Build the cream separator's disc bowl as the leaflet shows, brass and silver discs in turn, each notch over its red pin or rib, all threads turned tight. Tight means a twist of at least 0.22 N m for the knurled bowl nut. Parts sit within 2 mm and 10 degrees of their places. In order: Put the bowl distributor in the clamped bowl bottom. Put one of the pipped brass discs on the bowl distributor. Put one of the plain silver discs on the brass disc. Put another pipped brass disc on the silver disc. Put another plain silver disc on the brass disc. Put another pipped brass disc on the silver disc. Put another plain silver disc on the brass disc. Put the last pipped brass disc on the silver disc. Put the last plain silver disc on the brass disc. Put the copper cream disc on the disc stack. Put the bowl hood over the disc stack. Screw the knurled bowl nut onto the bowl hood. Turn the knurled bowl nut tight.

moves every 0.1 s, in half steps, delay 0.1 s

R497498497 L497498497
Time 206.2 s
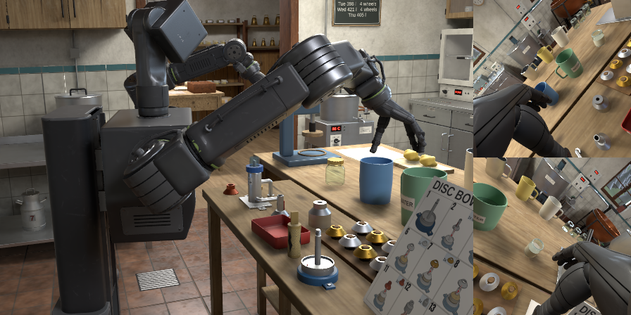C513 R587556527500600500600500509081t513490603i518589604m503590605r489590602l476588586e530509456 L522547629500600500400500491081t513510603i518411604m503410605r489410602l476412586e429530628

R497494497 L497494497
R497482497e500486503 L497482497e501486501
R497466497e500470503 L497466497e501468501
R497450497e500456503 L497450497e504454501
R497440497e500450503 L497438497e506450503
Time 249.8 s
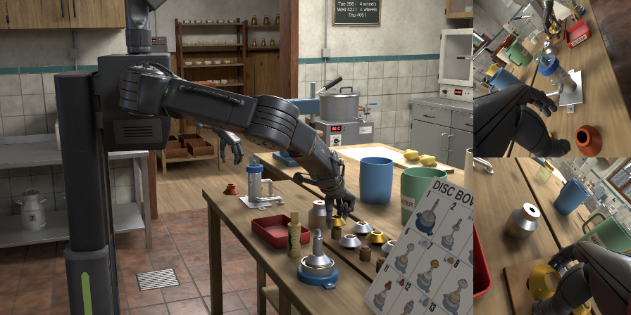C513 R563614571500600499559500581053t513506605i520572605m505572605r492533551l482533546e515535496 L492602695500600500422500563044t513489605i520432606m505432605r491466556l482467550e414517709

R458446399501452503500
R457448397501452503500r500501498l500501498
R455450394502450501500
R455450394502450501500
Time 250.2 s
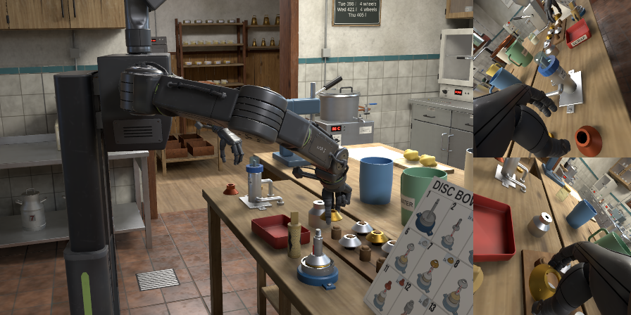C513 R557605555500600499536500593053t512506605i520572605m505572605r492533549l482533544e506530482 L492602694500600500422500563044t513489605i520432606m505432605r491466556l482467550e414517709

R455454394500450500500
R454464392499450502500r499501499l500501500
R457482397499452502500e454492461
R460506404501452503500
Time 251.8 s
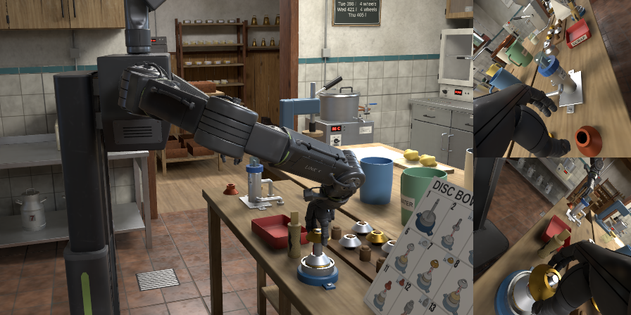C513 R544607524499600500475500597053t512506605i520572605m505572605r491535547l482535543e494533470 L492602694500600500422500563044t513489605i520432606m505432605r491466556l482467550e414517709

R498538499t499509500
R498536499
R498536499
R498534499
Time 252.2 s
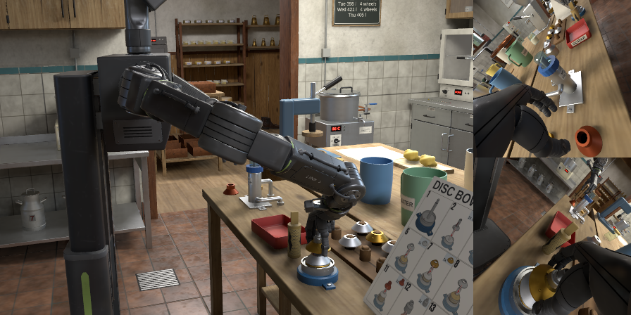C513 R544614524498600499475500597053t512506605i520572605m505572605r491535547l482535543e495536472 L492602694500600500422500563044t513489605i520432606m505432605r491466556l482467550e414517709

R498524499
R498512499
hold
hold
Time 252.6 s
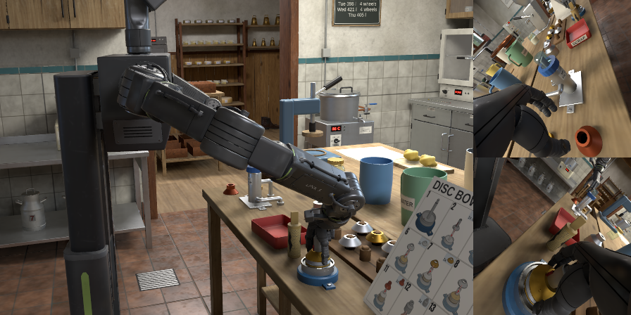C513 R544618524498600499475500597053t511506605i520572605m505572605r491535547l482535543e496539473 L492602694500600500422500563044t513489605i520432606m505432605r491466556l482467550e414517709

hold
Rt501505500i500498500m500498500
Rt501500500i500500501m500499500
Rt500499500i500501500m500501500
Rt500498500i500502500m500502500
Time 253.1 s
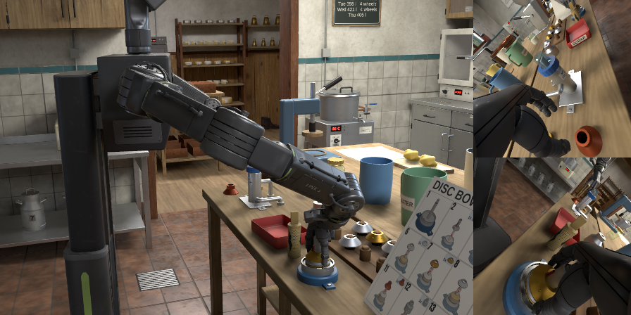C513 R544618524499600499475501597054t512506605i520572606m505572605r491535547l482535543e496539473 L492602694500600500422500563044t513489605i520432606m505432605r491466556l482467550e414517709

Rt499498500i500502499m500503500
Rt499497500i500503500m500503500
R498498499t500498500i500504500m500504500r500500502l500499502
Rt501498500r500499503
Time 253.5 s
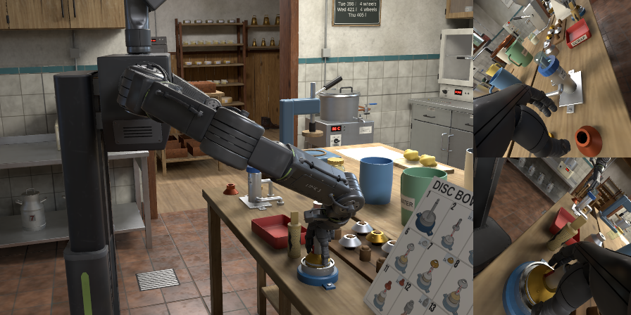C513 R544618524499600499475501597059t511503605i520574605m505575605r491535547l482535543e496539473 L492602694500600500422500563044t513489605i520432606m505432605r491466556l482467550e414517709

Rr500497504l501498504
Rm500501500r500499505l500499502
R498482499500508500500l501498503e494482492
R498452499501524498500r500501503
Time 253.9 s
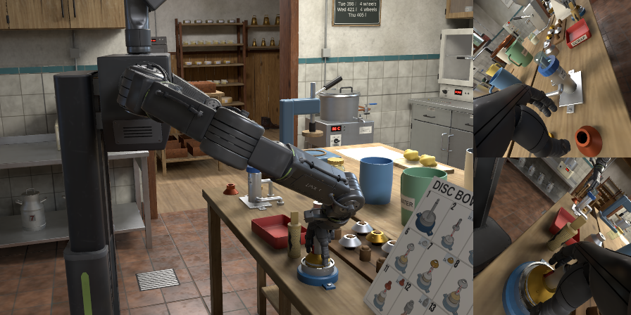C513 R544618524499600499475501597064t512501605i520578606m505578605r492533552l482533546e496539473 L492602694500600500422500563044t513489605i520432606m505432605r491466556l482467550e414517709

R498420499501542498500r500500502l501499502
R500394500501556498500r500500502
R517396506501566498500l500500501
R546418520503572499500
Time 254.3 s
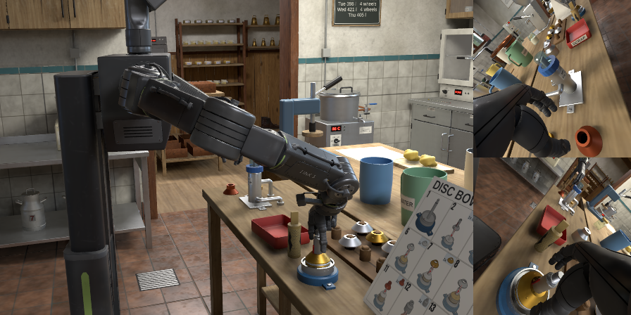C513 R544607524499600499495501600064t512501605i520578606m505578605r492534555l482532549e490532468 L492602694500600500422500563044t513489605i520432606m505432605r491466556l482467550e414517709

R577454534503574499500e520476511
R599488544503572499500l500501501
R611516548501572498500
R612534550501572498500
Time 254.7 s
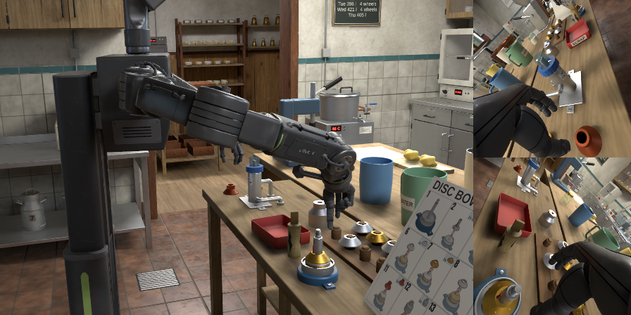C513 R555598528500600500536501593064t512501605i520578606m505578605r492534556l482532549e491528468 L492602694500600500422500563044t513489605i520432606m505432605r491466556l482467550e414517709

R610546550501572498500
R610550550501572498500e586506594
R610554550501572498500e583508606
R611554548499570497500
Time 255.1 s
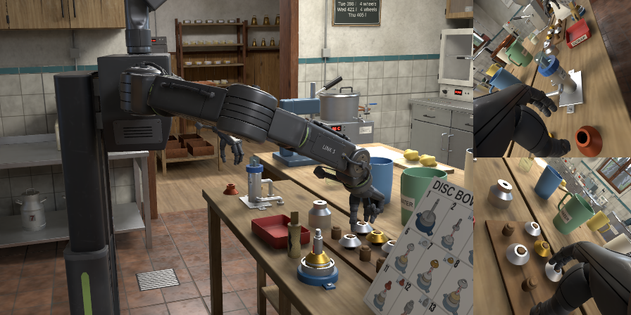C513 R574604536499600500571501571064t512501605i520578606m505578605r492534556l482533550e504529480 L492602694500600500422500563044t513489605i520432606m505432605r491466556l482467550e414517709

R599554544499566496500
R581552536499558496500
R553542524499544496500
R528524511499526497500
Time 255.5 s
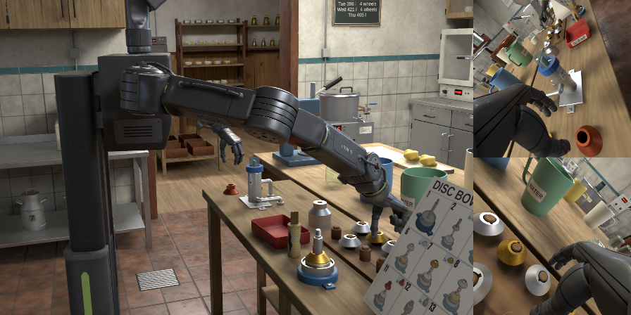C513 R591613544499600501592501539064t512501605i520578606m505578605r492534556l482533550e515533497 L492602694500600500422500563044t513489605i520432606m505432605r491466556l482467550e414517709

hold
R503504499
R499502497
hold
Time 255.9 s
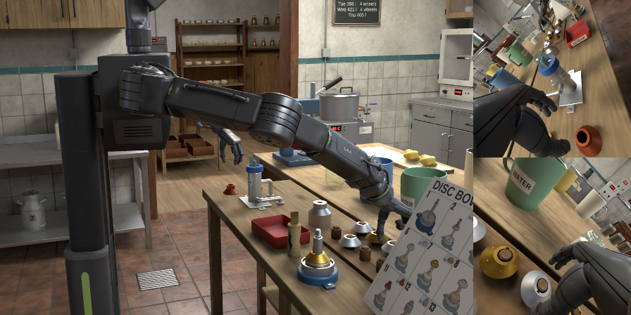C513 R595616545500600500596500529064t512501605i520578606m505578605r492534556l482533550e517536503 L492602694500600500422500563044t513489605i520432606m505432605r491466556l482467550e414516709

hold
hold
R497500497
R497500495
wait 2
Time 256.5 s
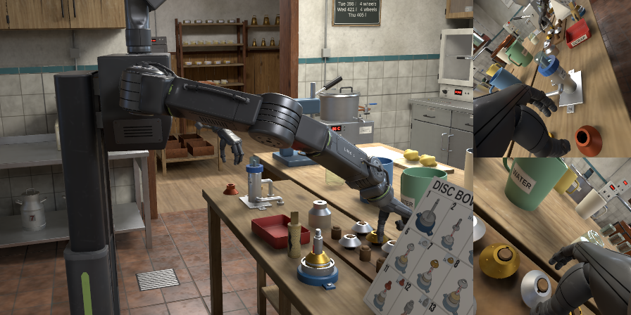C513 R595617545500600500596500529064t512501605i520578606m505578605r492534556l482533550e517536503 L492602694500600500422500563044t513489605i520432606m505432605r491466556l482467550e414517709

hold
R498512499
R498526499
R498538499
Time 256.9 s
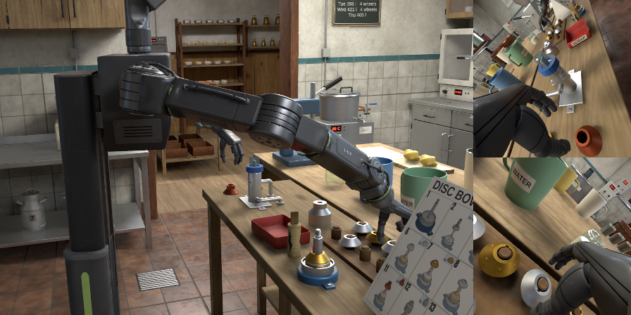C513 R595618545500600500596500529064t512501605i520578606m505578605r492534556l482533550e517536503 L492602694500600500422500563044t513489605i520432606m505432605r491466556l482467550e414517709

R498538499
R496526499
R497512497
hold
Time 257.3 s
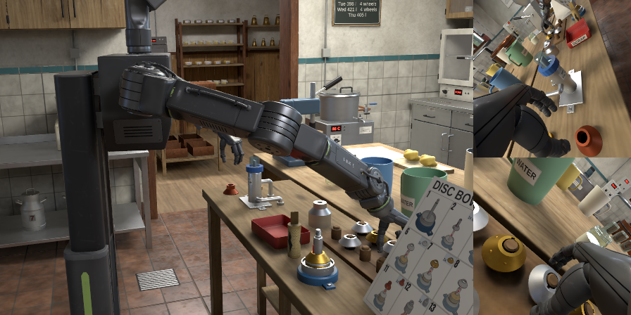C513 R595623545500600500596500529064t512501605i520578606m505578605r492534556l482533550e517540506 L492602694500600500422500563044t513489605i520432606m505432605r491466556l482467550e414517709

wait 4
R498498499
hold
hold
Rt500503500i500496500m500495500
hold
Ri500496500m500495500
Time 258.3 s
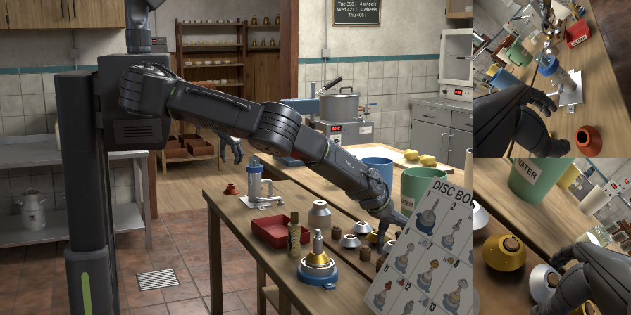C513 R595624545500600500596500529063t512501605i520577606m505577605r492534556l482533550e517541506 L492602694500600500422500563044t513489605i520432606m505432605r491466556l482467550e414517709

Rt500503500i500497500
R496498499t500499500i500501500
Rt500504500i500498500m500497500r500500499l500500499
Rt501508500i500496500m500495500r500500497l501500498
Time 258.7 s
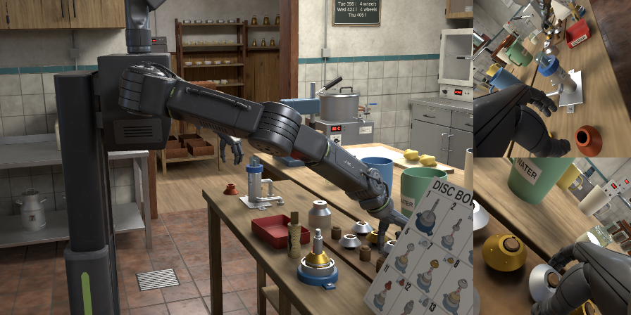C513 R595624545500600500596500529057t512504605i520573606m505573605r492534556l482533550e517541506 L492602694500600500422500563044t513489605i520432606m505432605r491466556l482467550e414517709

hold
R498492499t500509500i500496500m500495499l501500498
R498482499i499495500m500495499r500500498l501500498
R493464496r500500498e501472484
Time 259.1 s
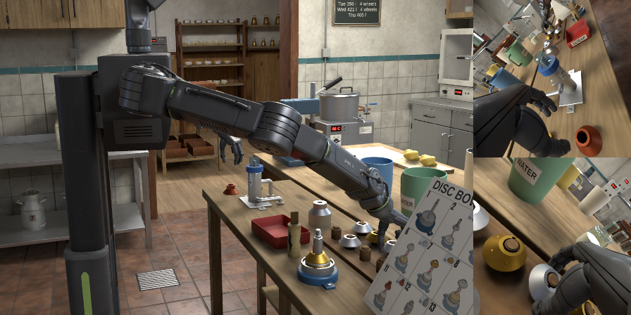C513 R595623545500600500596500529053t513506605i520572606m505571605r492534553l483533548e517541506 L492602694500600500422500563044t513489605i520432606m505432605r491466556l482467550e414517709

R482444490500498500500r500500498l500500498e497454465
R458430480500494500500i500496500r500500498l500500498
R428430469500492500500
R403434457500490500500r500500498l500500498
